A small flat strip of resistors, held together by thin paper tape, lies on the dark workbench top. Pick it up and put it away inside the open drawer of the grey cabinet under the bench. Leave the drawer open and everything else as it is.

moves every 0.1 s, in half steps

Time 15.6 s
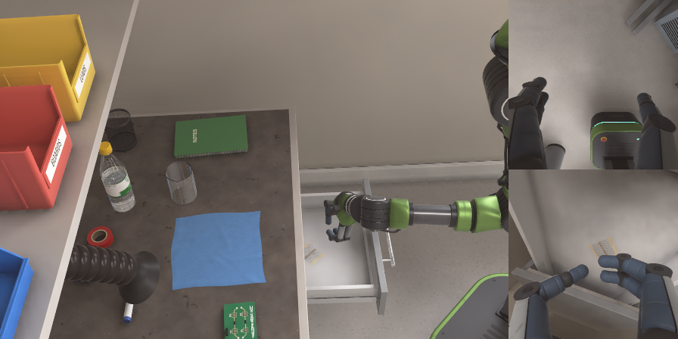C546 R529844523462591517529529409012t500486630i512514631m488515631e641790488 L584834301493600494436500577126t500575645i512426647m488426647e652761357

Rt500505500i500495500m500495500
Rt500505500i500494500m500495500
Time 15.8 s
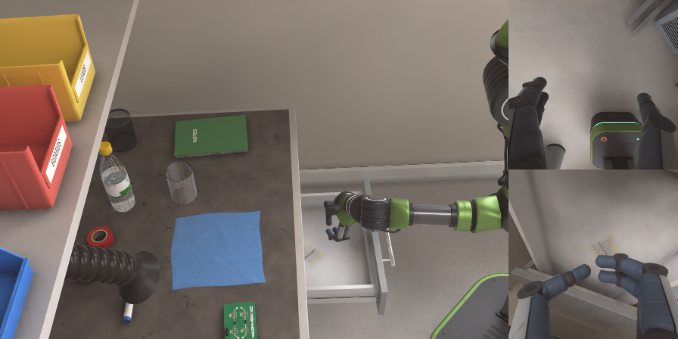C546 R529844523462591517529529409006t500489630i512511631m488513631e641790488 L584835301493600494436500577126t500575645i512426647m488426647e652761357

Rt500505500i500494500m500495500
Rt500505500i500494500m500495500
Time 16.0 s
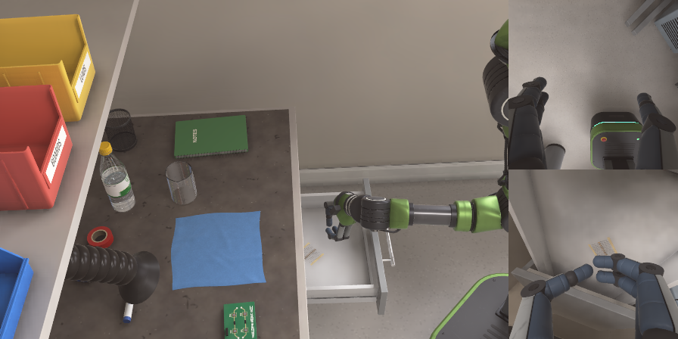C546 R529844523462591517529529409000t500492630i512508631m488510631e641790488 L584835301493600494436500577126t500575645i512426647m488426647e652761357

Rm500495500
Rt500501500i500499500m500497500
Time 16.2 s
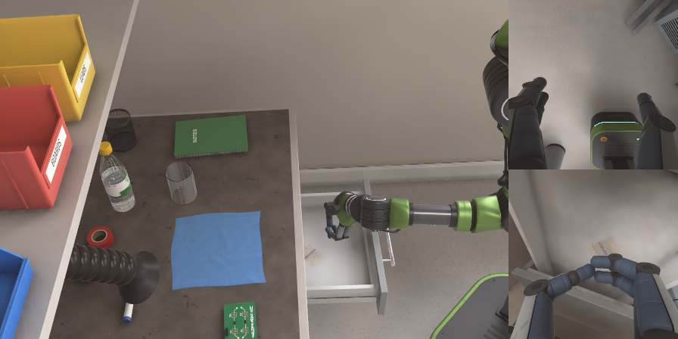C546 R529844523462591517529529409000t500494630i512505631m488507631e641790488 L584835301493600494436500577126t500575645i512426647m488426647e652761357

R494502506504496502500t500498500i500502500m500502500
R483510518514488503500t500488501i500511501m500512501
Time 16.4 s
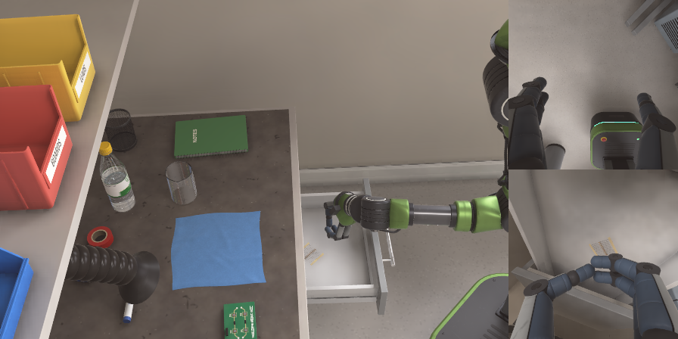C546 R528845523461590518530530409000t500493630i512506631m488508631e641790488 L584835301493600494436500577126t500575645i512426647m488426647e652761357

R474516530521480503500t500478501i500521501m500518501
R471522532524474503500t500475500i500524500m500521500
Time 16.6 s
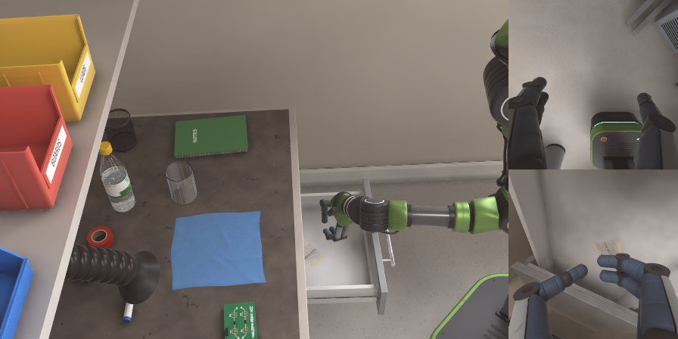C546 R526846526460589521535536414022t500480631i512518632m488519632e640790488 L584835301493600494436500577126t500575645i512426647m488426647e652761357

R469522528526470502500m500517500
R471522522526468502500i500511499
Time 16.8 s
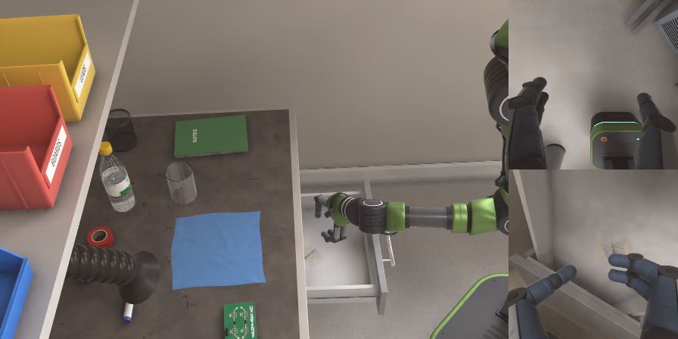C546 R523848528457587524542543420044t500468630i512529632m488529631e638790488 L584835301493600494436500577126t500575645i512426647m488426647e652761357

R472522516526468502500t500497500
R473520511523466502500i500502500
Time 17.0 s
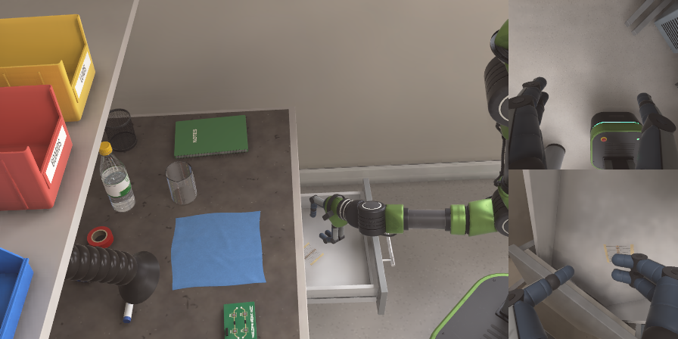C546 R521850530454585526549549428048t500466630i512532631m488532631e637790487 L584834301493600494436500577126t500575645i512426647m488426647e652761357

R475520505522464500500
R477518501519464499500
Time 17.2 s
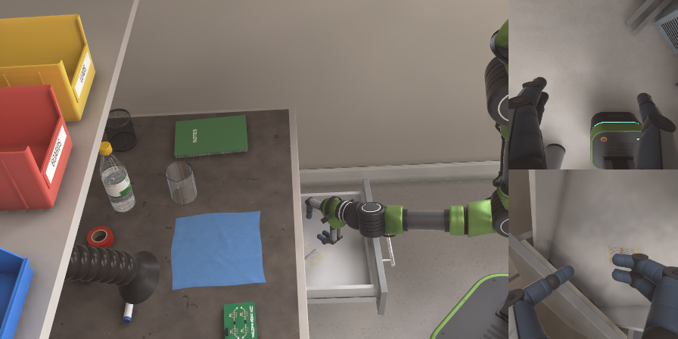C546 R518852530452584527556553436049t500466630i512532631m488532631e636791487 L584834301493600494436500577126t500575645i512426647m488426647e652761357

R481516496519464499500
R481514493519462499500
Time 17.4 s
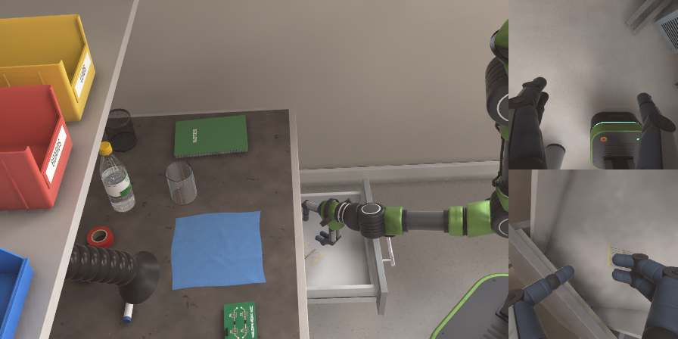C546 R517853530450583526561555443049t500466630i512532631m488532631e636791487 L584834301493600494436500577126t500575645i512426647m488426647e652761357

R484512487518460498500
R484510484517460496500
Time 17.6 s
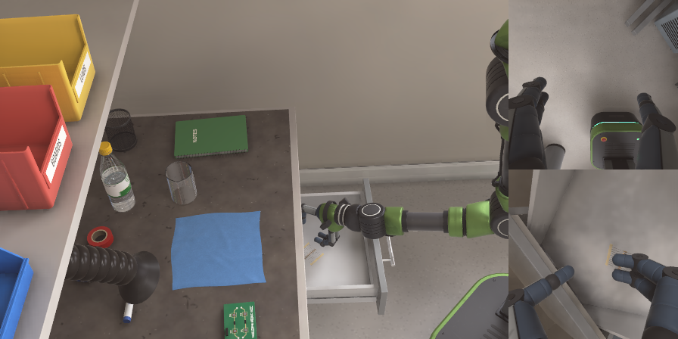C546 R515854528447581524569558456049t500466630i512532631m488532631e635791486 L584835301493600494436500577126t500575645i512426647m488426647e652761357

R485508481517460496500
R487506480517460496500
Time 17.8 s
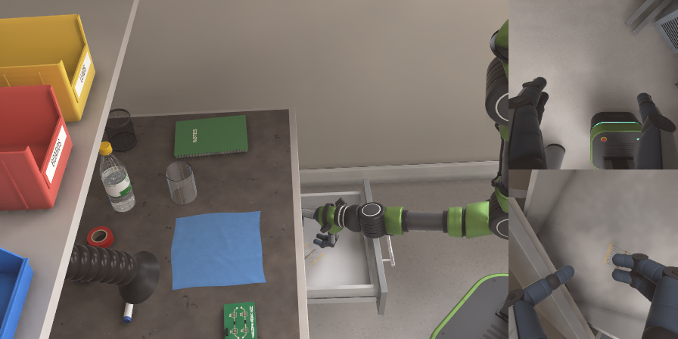C546 R513855527446581522574559467049t500466630i512532631m488532631e635791486 L584835301493600494436500577126t500575645i512426647m488426647e652761357

R488502479517460496500
R490502475514460495500
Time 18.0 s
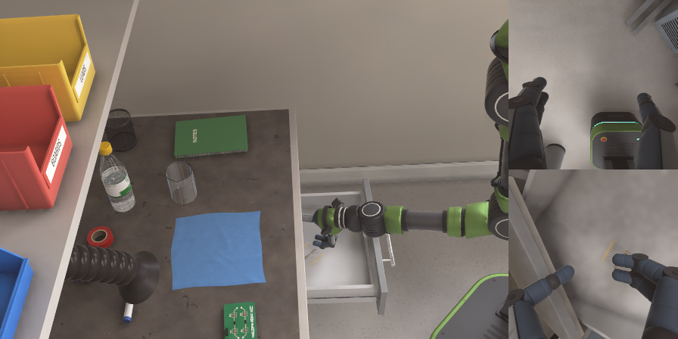C546 R512855525444581520578559479049t500466630i512532631m488532631e634791486 L584835301493600494436500577126t500575645i512426647m488426647e652761357

R490500475513460494500
R492500477514460493500
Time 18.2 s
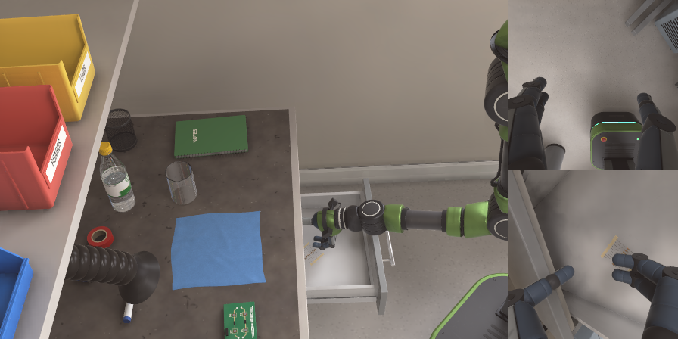C546 R511855523444581517581558491049t500466630i512532631m488532631e634791485 L584835301493600494436500577126t500575645i512426647m488426647e652761357

R494500477514458493500
R495500479515458490500
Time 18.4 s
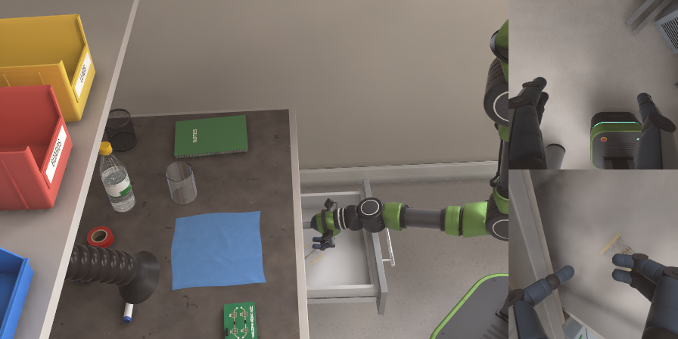C546 R511855520444581514582556503049t500466630i512532631m488532631e633791485 L584835301493600494436500577126t500575645i512426647m488426647e652761357

R497498481515460490500
R499498484514462488500
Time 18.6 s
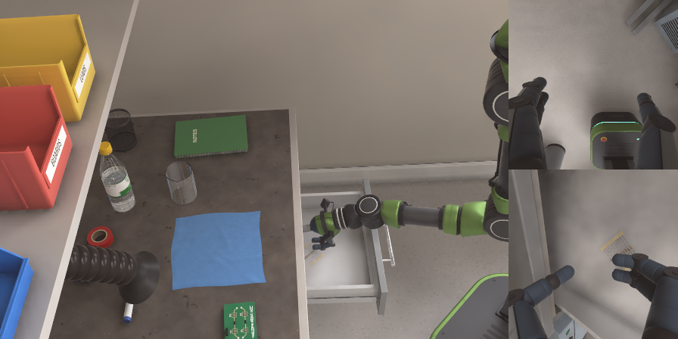C546 R510855519445583511583553516049t500466630i512532631m488532631e632791485 L584834301493600494436500577126t500575645i512426647m488426647e652761357

R501498487514462488500
R503500491514462486500
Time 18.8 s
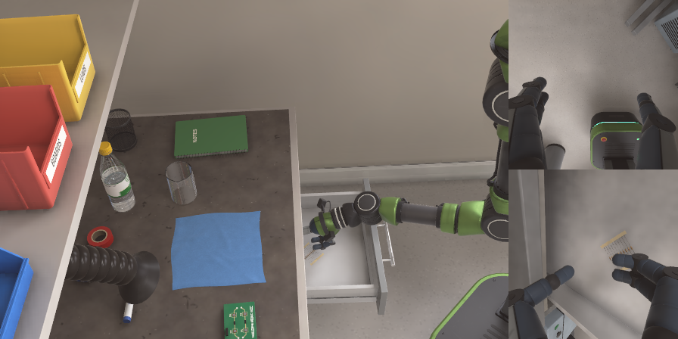C546 R510855517447584509583550527049t500466630i512532631m488532631e631791485 L584835301493600494436500577126t500575645i512426647m488426647e652761357

R506500494514462486500
R507502500515464483500
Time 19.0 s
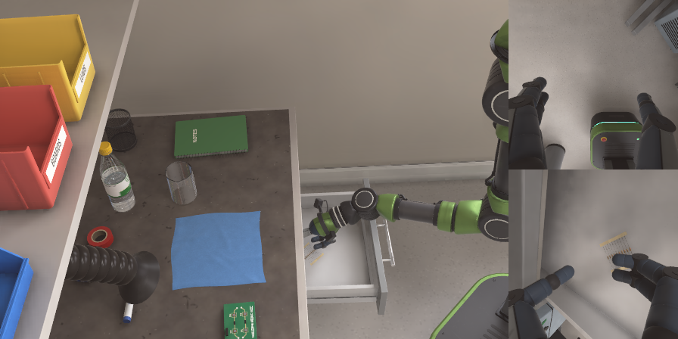C546 R511856517450586507581545538049t500466630i512532631m488532631e630792486 L584835301493600494436500577126t500575645i512426647m488426647e652761357

R511500505515464483500
R513502508515466480500
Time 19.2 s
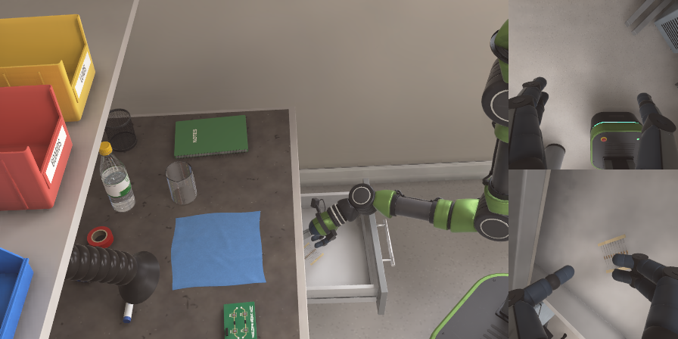C546 R512856517453588506579538548049t500466630i512532631m488532631e628792486 L584835301493600494436500577126t500575645i512426647m488426647e652761357

R516502513514466478500
R520502518513468477500
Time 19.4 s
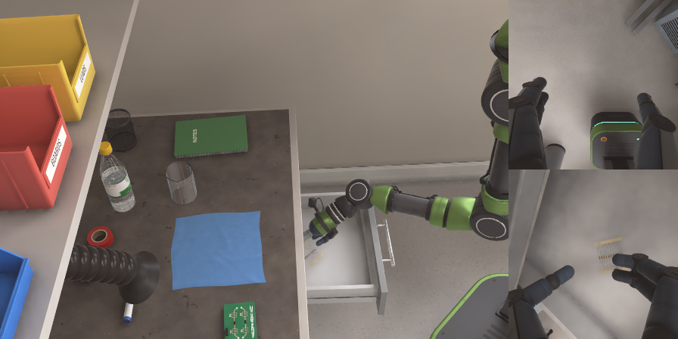C546 R513856518458591506576531557049t500466630i512532631m488532631e626792487 L584834301493600494436500577126t500575645i512426647m488426647e652761357

R521502520512474478500
hold
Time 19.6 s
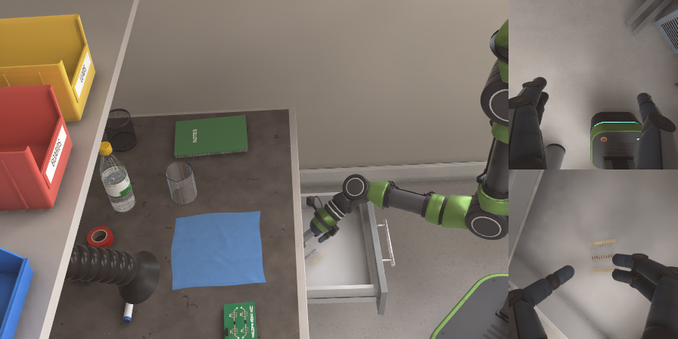C546 R515856520464593506573525564049t500466630i512532631m488532631e623792488 L584834301493600494436500577126t500575645i512426647m488426647e652761357

hold
R504500502501498497500
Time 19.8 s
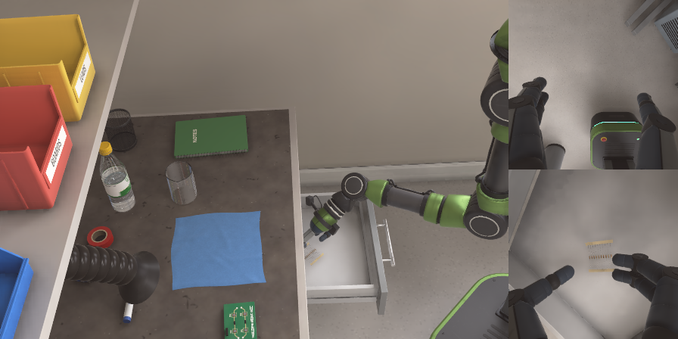C546 R515857520465594506572523565049t500466630i512532631m488532631e622792488 L584834301493600494436500577126t500575645i512426647m488426647e652761357

R501498502
hold
R501500502
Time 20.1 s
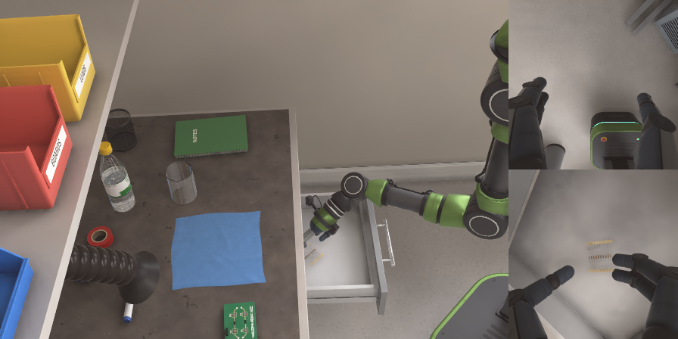C546 R515857520465594506572523565049t500466630i512532631m488532631e622792489 L584834301493600494436500577126t500575645i512426647m488426647e652761357

R498508501497500488500
R497518502493498476500
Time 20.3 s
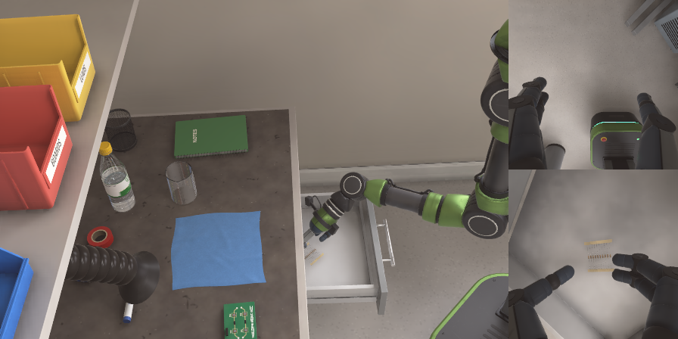C546 R515857520468595505573521565049t500466630i512532631m488532631e622792489 L584834301493600494436500577126t500575645i512426647m488426647e652761357

R495524503491498465500
R495526503489498462500
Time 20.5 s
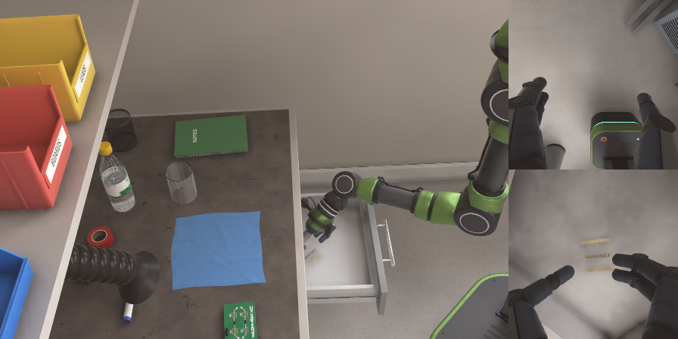C546 R515860521478598502574515565049t500466630i512533631m488532631e617793491 L584835301493600494436500577126t500575645i512426647m488426647e652761357

R495528503490498463500
R498532504490498468500
